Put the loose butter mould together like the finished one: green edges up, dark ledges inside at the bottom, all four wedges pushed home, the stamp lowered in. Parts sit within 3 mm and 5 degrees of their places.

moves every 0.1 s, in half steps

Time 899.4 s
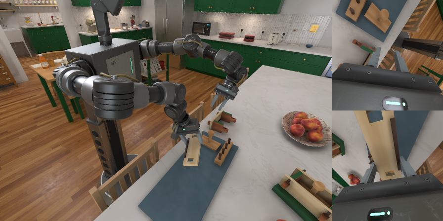C534 R533636387546589499414544527063e466552344 L567621436458589482411464528038e536550481

R516468620491482476500 L438448417502468544500e484504470
R516468620489482476500 L434458418505468545500e490512478
R514468615488484475500 L434478429505472545500e496524491
R512472605487484473500 L439498446505476541500e502530499
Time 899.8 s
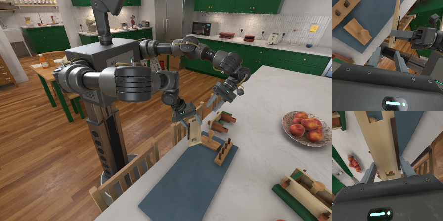C534 R537631408558581499420558514063e477548359 L556613421440576474420441510038e534552476

R509478580487486477500 L453516467504486526500e506526504
R508484555488488481500 L467524481502494510500e505516502
R503492525 L481518490
R498496507498498494500
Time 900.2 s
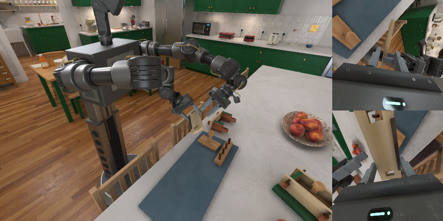C534 R539627424570571498429570502063e483546371 L547616415432567471429429502038e534556476

hold
R499500498
hold
hold
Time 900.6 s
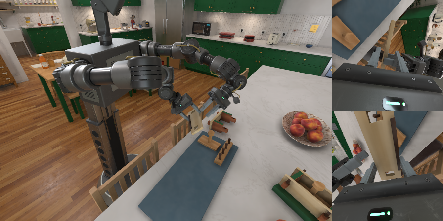C534 R538627423571570498430571502063e483546371 L547616415432567471429429502038e534556476

L490508497
L480518493
L470528488
L469530486
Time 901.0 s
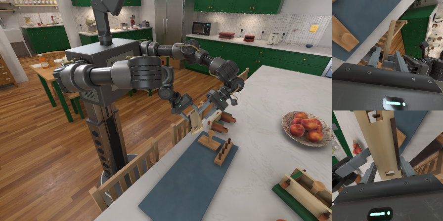C534 R538627423571570498430571502063e483546371 L544619413432567471429429502038e535557477

L472528487
L477522492
L485514495
hold
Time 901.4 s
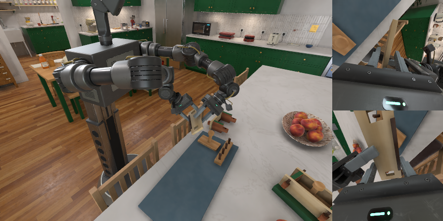C534 R538627423571571498430571502063e483546371 L539624411432567471429429502038e535560477

hold
L500498500499502498462
hold
L500500500500500500500
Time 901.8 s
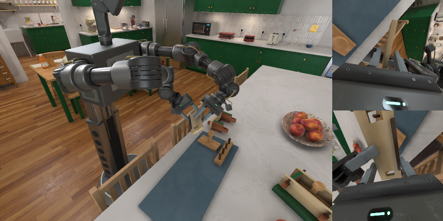C534 R538627423571571498430571502063e483546371 L539624411432568471429430503027e535559477

L498502501
hold
hold
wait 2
R500500500500500500517
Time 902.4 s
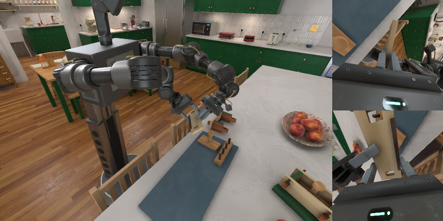C534 R538627423571571498429571502063e483546371 L539624411432567471429430502012e535560477

hold
hold
hold
hold
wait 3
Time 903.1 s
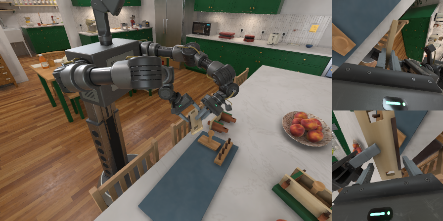C534 R538627423571571498429571502080e483547371 L539624411432567471429430502012e535560477

R489488500 L513508499
R476476499 L523508500
R456470485499500509500 L513474499
R438472468500500517500 L493434498
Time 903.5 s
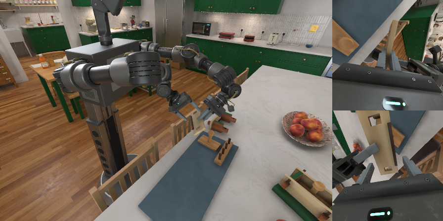C534 R534623422569572498428570502080e482542370 L542624411432567471429429502012e534560475

R427478444500500522500 L483422500
R421490423500500522500e444472421 L479438502
R425500411502500521500e433482408 L489468500
R427506406502500523500 L497488499
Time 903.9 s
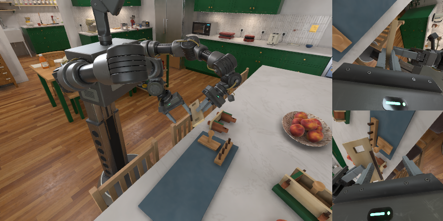C534 R519620409559581498419559502080e471536356 L539612411432568471429430502012e535551478

R431508404500500523500
R429508405500500522500
R430508407499500520500
R429510405499500520500e403512421
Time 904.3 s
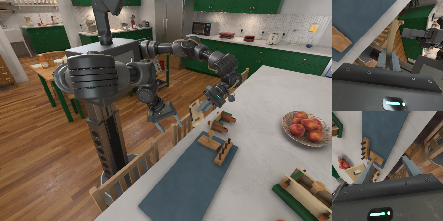C534 R505622390547588499412547502080e454537338 L539612411432567471429429502012e535551478

R432512406502500521500e401512431
R431512404502500521500e397514439
R434512405500500522500e403516447
R434512405500500522500e409518458
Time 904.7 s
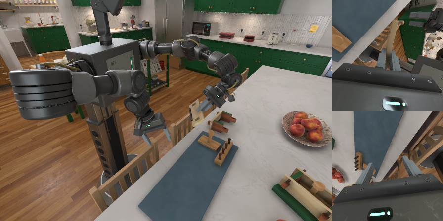C534 R491625371534594499406534502080e434540325 L539612411432567471429430502012e534551478

R439512414500500522500e421516466
R444512421500502522500e435512476
R457508439501502519500
R472506459499500515500
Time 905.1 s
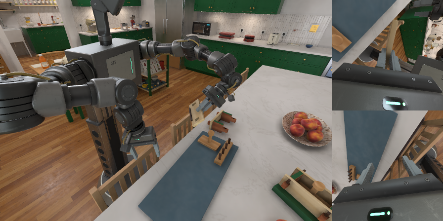C534 R480627355520598500402520503080e420543320 L539612411432567471429430502012e534551478

R487502482499500509500
hold
hold
R500500500
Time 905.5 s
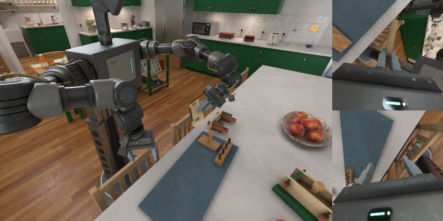C534 R478627352516599500401516503080e419543320 L539612411432567471429430502012e534551478

hold
B500500497
B500500487
B500500472
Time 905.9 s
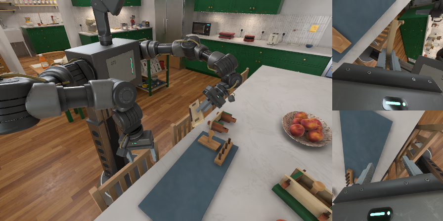C534 R477627352516599499401516504080e417543319 L538612410432567472429430503012e535551476

L497500497 B500500458
R494500496500500500500 B500500446
L494498496 B500500436
R496500500 L495498498 B500500430
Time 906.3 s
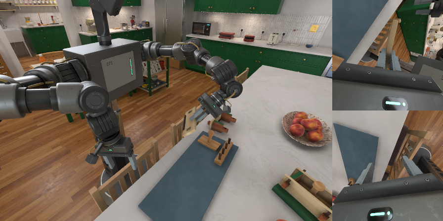C534 R457627343516599497403516519080e393543320 L526612390428567483431429514012e533551457

B500500427
R499498503 B500500426
B500500429
B500500435
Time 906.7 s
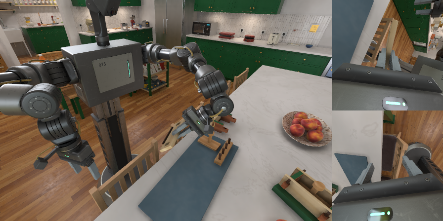C534 R427627336515599494410516539080e360543328 L505612368426567499435430529012e526551431

B500500443
B500500456
L505500502 B500500469
R506498504 L508500503 B500500482
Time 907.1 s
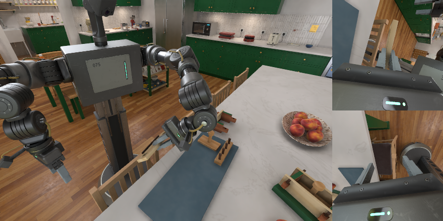C534 R407627335514599492416516552080e339543337 L488612355427568509440430538012e518551415

R507500502
L505500502
hold
L501498502
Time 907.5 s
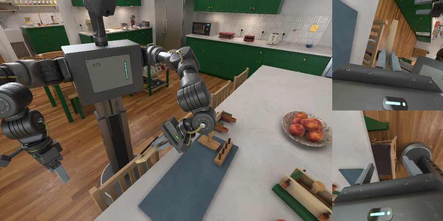C534 R406627335513599491417516553080e338543337 L488612355427567510440430538012e518551414

hold
L498498501
R501498502
hold
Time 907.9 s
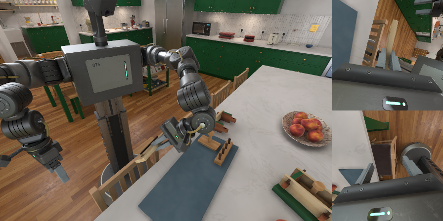C534 R406627335513599491417516553080e338543337 L488612355427567510440430538012e518551414

hold
R500500500
hold
L504492505497500499500
L514482509495500493500
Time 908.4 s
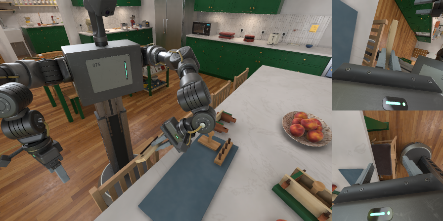C534 R406627335513599491416516553080e339543337 L488612355427568509440430539012e519551415

L535474523492502490500
L559476542489502489500
L578486558487502488500
L592494567489502487500
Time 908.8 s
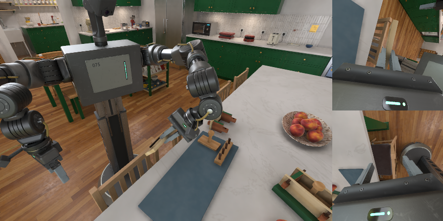C534 R406627335514599491417516553080e338543337 L498607362433574505435438544012e531546424

L598502572489502487500e584474585
L597506570489502487500
L594508571489502487500
L593510569491502486500
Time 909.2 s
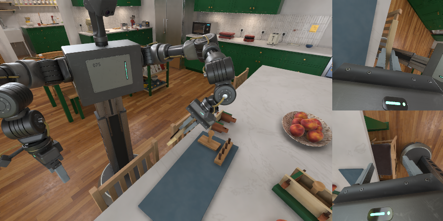C534 R406627335513599491416516553080e338543337 L518609376439580499431448550012e547542441

L596514570491504486500
L595518569491504488500
L597518570491502488500
L596520570493502488500
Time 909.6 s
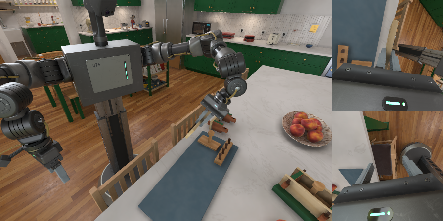C534 R406627335513599491416516553080e338543337 L537612390446584495428457554012e556541455

L595520569492502486500
L595522569491502486500
L595524569491502486500
L595526569492504486500
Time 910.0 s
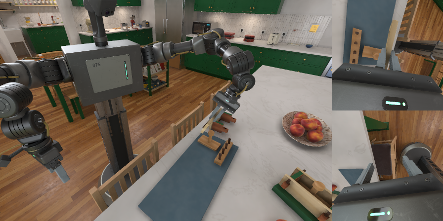C534 R406627335514599491416516553080e338543337 L557617403454588490425467558012e561541468

L595526569492504486500
L592528567493502488500
L592530566492502486500
L592534566492504486500
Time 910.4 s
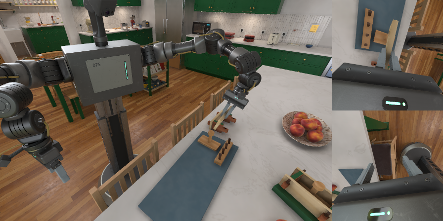C534 R406627335513599491416516553080e338543337 L576622417462591486424478561012e564543477

L592536566492504484500
L592540566492502484500
L588544563492502484500e514542531
L580546557492504484500
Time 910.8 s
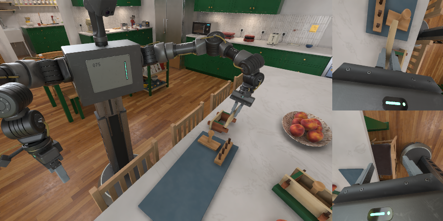C534 R406627335513599491416516553080e338543337 L594630430471594481424489564012e567548484

L564546544492504484500
L542542527492502486500e507532529
R498500501 L520530514496502491500e507526525
L507514506498500494500
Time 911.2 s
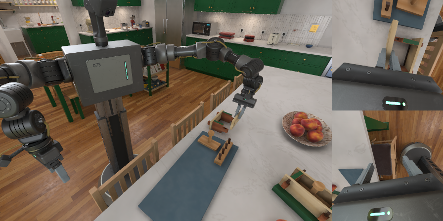C534 R406627335513599491416516553080e338544337 L604638436478595477424499566012e569555489

L500502500499500498500
hold
hold
L505484496
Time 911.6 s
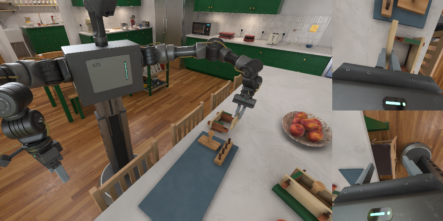C534 R406627335513599491416516553080e338543337 L604639436480595477425500566012e569556490

L510476494
L518504491
L520546490
L512574498e501556474
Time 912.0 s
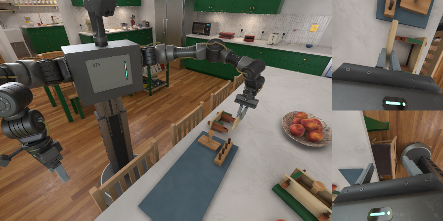C534 R406627335514599491416516553080e338543337 L607641435479595477425500566012e568557484

L498578507500498500500
L487566516
L481550518
L485532512
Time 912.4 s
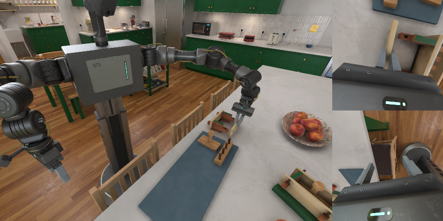C534 R406627335513599491416516553080e339543337 L605655437479595477424499565012e569566486

L493522505
L497514499
hold
hold
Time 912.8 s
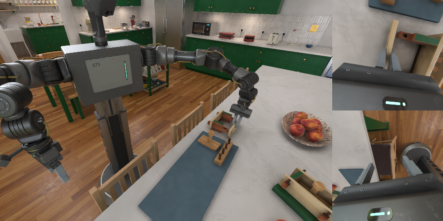C534 R406627335514599491416516553080e339543337 L604657438479595476424500565012e569568488

hold
L495504504
L488502509
L485502512
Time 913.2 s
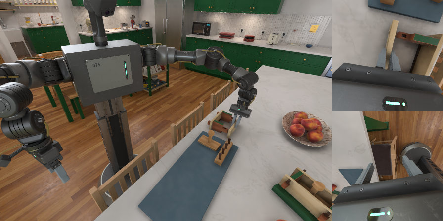C534 R406627335513599491416516553080e339543337 L604657438480595476424500565012e569568490

L486500514
L484500515500500500500
L480500516
L476500520
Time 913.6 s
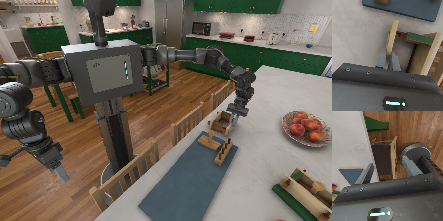C534 R406627335513599491416516553080e338543337 L601657440480595476424500565012e570567496

L471500526
L473500523
L479502519501500502517
hold
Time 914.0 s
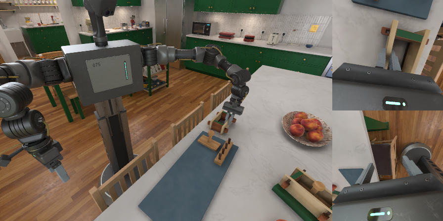C534 R406627336513599491416516553080e338543337 L595657445480595476424500565012e569567504

hold
L498502501500500500500
hold
hold
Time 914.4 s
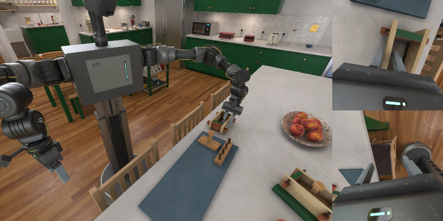C534 R406627335513599491416516553080e339543337 L595657446480595476424500565029e569567505

hold
hold
hold
L503484503
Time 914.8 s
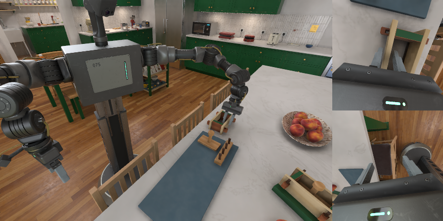C534 R406627335513599491416516553080e339543337 L595657446480595476424500565029e569567505

L507468506
L509454512503494501500
L508450510505486502495
L505454496510470503500
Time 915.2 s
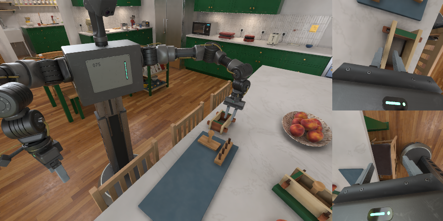C534 R406627335513599491416516553080e339543337 L597648447481595477420498560025e569564506

L500462478517454504500
L491470461519444505500e501480463
L486476446521440505500
L483484438520440503500
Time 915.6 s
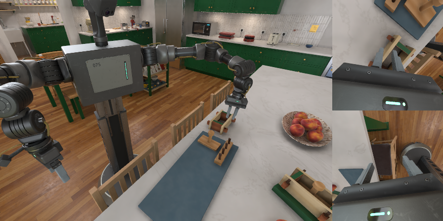C534 R406627335513599491416516553080e339543337 L595642439485597483403490524024e569560500

L479488433518440502500e498488434
L479494433515438501500e495482431
L477496429515438501500
L478500431515438499500e490488423
